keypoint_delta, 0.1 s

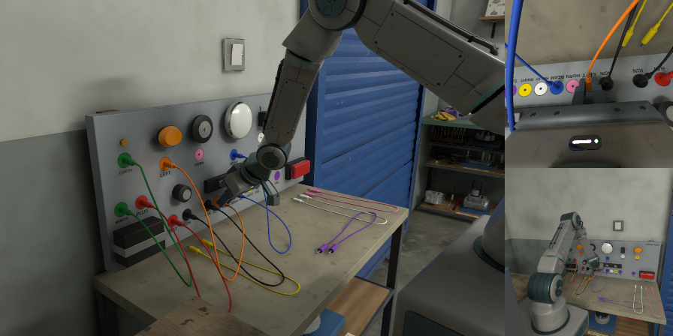R -75 360 903, -55 72 43, -61 0 -79, 11. Base. Camera 453, 0 29 96, 100 0 0

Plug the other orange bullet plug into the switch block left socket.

R490501507491498493505498510 B500500500
